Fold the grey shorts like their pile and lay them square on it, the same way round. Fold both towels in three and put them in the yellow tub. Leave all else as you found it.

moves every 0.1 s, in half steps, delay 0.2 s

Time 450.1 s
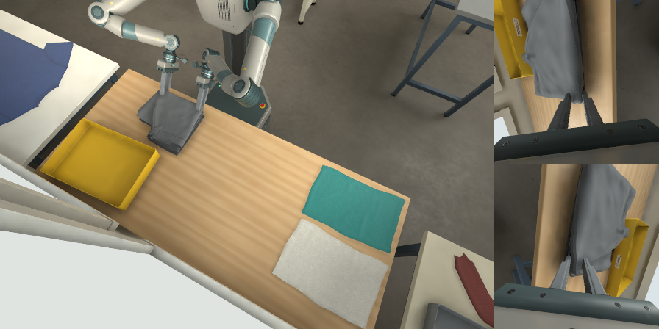C567 R387786477471574440468433433028e327715538 L437786452471574440532567567028e499713424

R508486514511502494503 L508486514512500493503e505474493
R512474526524502489500 L512474526524500489500
R510458526531500485500 L512458526531500485500
R503452519533500485497 L510454518531500485500
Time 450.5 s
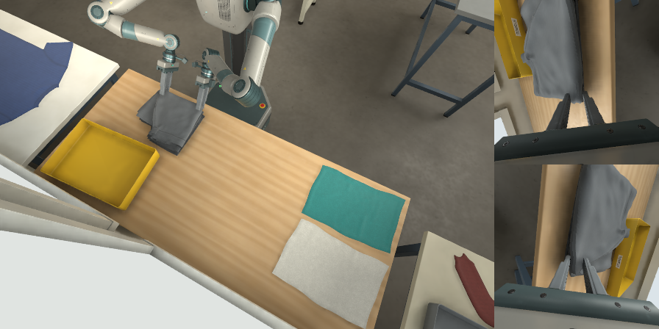C567 R388784479473580446465440428031e327713538 L438784455474580446535560572031e500710423

R498448513531500485500 L506450511531500485500
R495448507529500486504 L505448504529500486500
R487442498527500487500 L498442492529500486500
R482436487527500487500 L494436481527502487503
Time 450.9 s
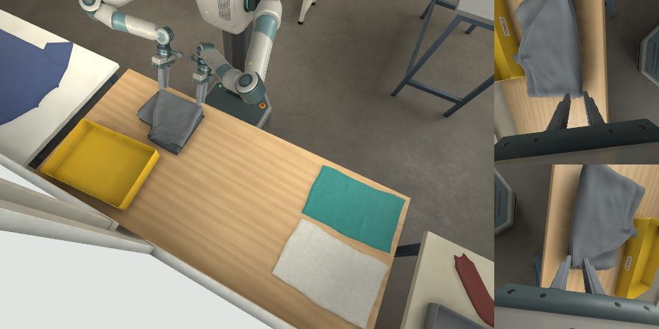C567 R387776481481590461460457419032e324700539 L439775456482590461540543581031e505700420

R478430480527502487500 L491432471526502488500
R477430478526502488503e495424507 L490430469526502490504e530458497
R477428478526502488500e500450504 L489428467526502490500e535438497
R476428477526502488500e501438502 L489428467526502490500
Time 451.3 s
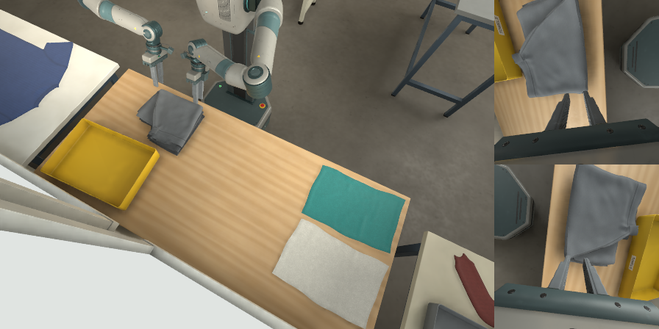C567 R383766478487596474457471414035e322687541 L437766452488596473543529585035e512688418

R476428477526502488500 L489426467526502488500
R476428477525502487503 L490428469526500488503
R477428478525502487500 L491428466526500488500
R478430480524502489500 L490430469524500489500
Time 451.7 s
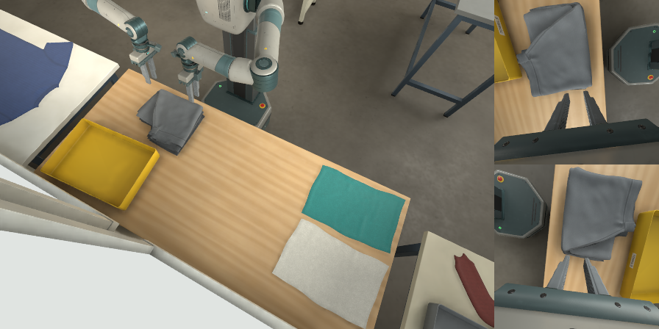C567 R379754474494599489455487412038e322677541 L435753446495599489545512588038e515679418

R485450485517500493500 L493450479517502493500
R494474494
hold
hold
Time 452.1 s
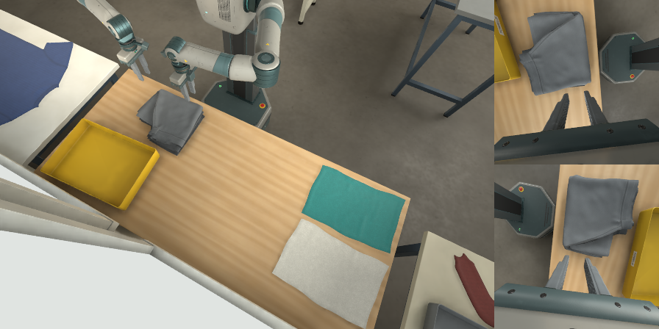C567 R376745471500600500454500411038e324673539 L434744442500600500546500589038e516675419

hold
hold
B500502500
B500507500
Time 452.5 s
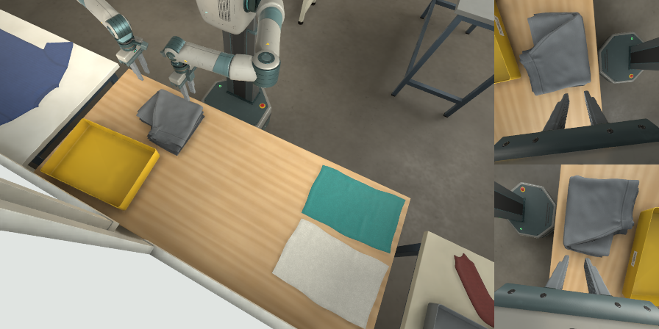C567 R376744471500600500454500411038e324672539 L434744442500600500546500589038e516675419

B500512500
B500517500
B500523500
B500528500
